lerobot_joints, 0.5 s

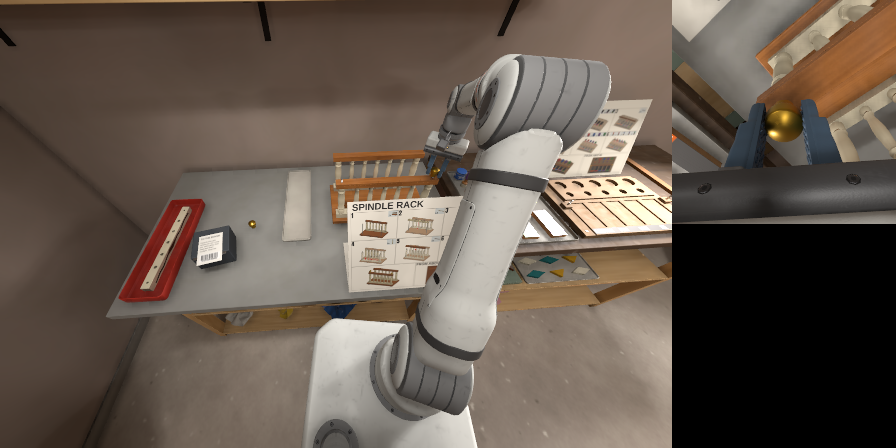R joints 13 29 88 0 63 -168, 622 -125 227, 0 0 -100, 42 91 0, 26. Torso joints 482. Base. Camera -1 156 707, 62 5 -79, 8 -100 0
{"j1.pos": 12.7, "j2.pos": 29.2, "j3.pos": 87.5, "j4.pos": 0.3, "j5.pos": 63.3, "j6.pos": -167.8, "grip.pos": 24, "t1.pos": 481.9, "forward.pos": 0.0, "left.pos": 0.0, "turn_left.pos": 0.0}

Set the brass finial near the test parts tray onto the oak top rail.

{"j1.pos": 12.7, "j2.pos": 29.4, "j3.pos": 88.0, "j4.pos": 0.3, "j5.pos": 62.7, "j6.pos": -167.8, "grip.pos": 0, "t1.pos": 481.9, "forward.pos": 0.0, "left.pos": 0.0, "turn_left.pos": 0.0}
